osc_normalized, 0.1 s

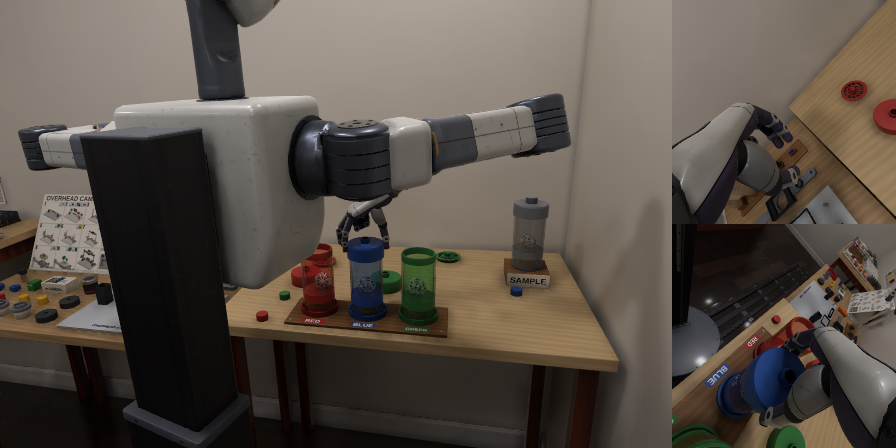R 413 -60 1009, 1 0 -100, -46 89 0, 81, tips 15 -2 125, 24 94 126, 6 95 125, -10 42 57, -22 42 51. L 466 390 1094, 1 0 -100, -100 0 -1, 32, tips 15 -24 124, 24 -70 125, 6 -70 125, -10 -40 66, -22 -39 60. Base. Camera -520 -517 1391, 83 47 -30, 48 -87 -5

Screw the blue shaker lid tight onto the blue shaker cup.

[0.003, -0.001, 0.000, -0.002, -0.002, -0.191, -0.39, 0.000, 0.000, 0.000, 0.000, 0.000, 0.000, 0.000, 0.000, 0.000, 0.000, 0.000, 0.000, 0.000, 0.000, 0.000, 0.000, 0.000, 0.000, 0.000, 0.000, 0.000, 0.35, 0.000, 0.000, 0.000, 0.000, 0.000, 0.000, 0.000, 0.000, 0.000, 0.000, 0.000, 0.000, 0.000, 0.000, 0.000, 0.000, 0.000, 0.000]
